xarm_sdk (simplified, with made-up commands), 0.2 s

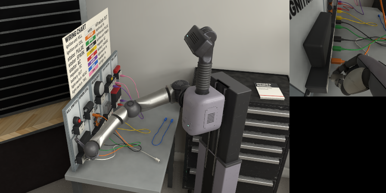R 603 -193 63, 49 -40 -78, -83 -50 -26, 0, tips 2 41 99, 14 55 107, 5 38 52, -8 37 47. Base. Camera 808 1054 1122, -35 -80 -49, -91 40 -1
arm.set_servo_cartesian([603.4, -193.2, 62.8, -161.2, -34.9, -70.0])
arm.set_gripper_position(0)
arm.move_thumb(2.0, 41.5, 99.0)
arm.move_index(13.7, 55.4, 106.6)
arm.move_middle(5.4, 38.1, 52.4)
arm.move_ring(-8.3, 36.7, 46.6)
base.move(0.0, 0.0, 0.0)

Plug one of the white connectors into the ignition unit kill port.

arm.set_servo_cartesian([610.9, -194.3, 60.9, -160.6, -35.1, -69.8])
arm.move_thumb(16.2, 65.2, 84.1)
arm.move_index(21.2, 12.2, 81.0)
arm.move_ring(-8.2, 36.2, 46.9)
base.move(0.1, 0.0, 0.0)
